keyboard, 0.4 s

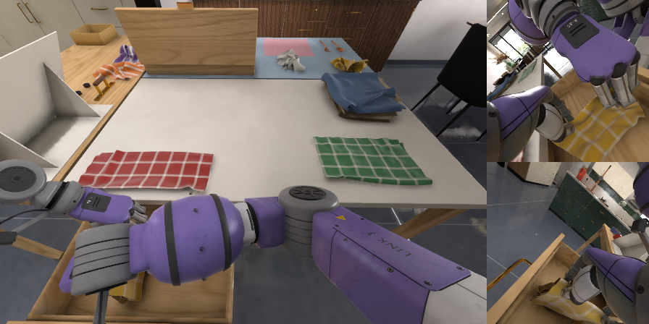R -274 460 61, 2 100 7, -100 2 0, 2, tips 15 40 123, 21 56 125, 4 56 125, -12 53 122. L -277 458 173, 0 100 7, -100 0 0, 0, tips 16 -42 122, 21 -58 125, 4 -57 124, -13 -54 122. Base. Head 0 50. Camera 1252, 0 77 64, 100 0 0

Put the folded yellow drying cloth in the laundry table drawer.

R> d35 f16 l2 x2 L> d35 f15 l1
